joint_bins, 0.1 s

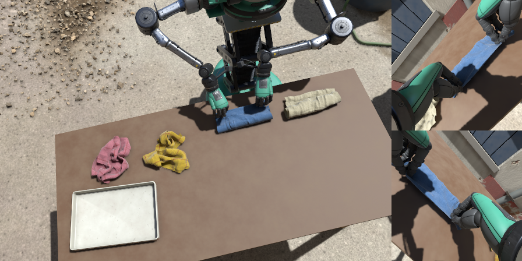R joints 83 84 -97 126 38 -39 52, 478 -268 845, 16 0 -99, 96 25 15, 0, tips 14 41 125, 23 49 125, 5 50 126, -13 47 121, -28 49 109. L joints 82 16 -95 107 28 -79 82, 469 -93 846, 14 1 -99, -95 27 -14, 0, tips 15 -40 125, 22 -52 126, 6 -49 126, -13 -47 122, -27 -49 109. Torso joints 226. Base. Camera 1146 -445 2154, -42 3 -91, 21 97 -7

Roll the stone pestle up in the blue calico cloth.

124 126 127 126 119 130 134 0 128 128 128 128 128 128 128 128 128 128 128 128 128 128 128 126 128 126 126 124 130 130 1 128 128 128 128 128 128 128 128 128 128 128 128 128 128 128 128 128 128 128
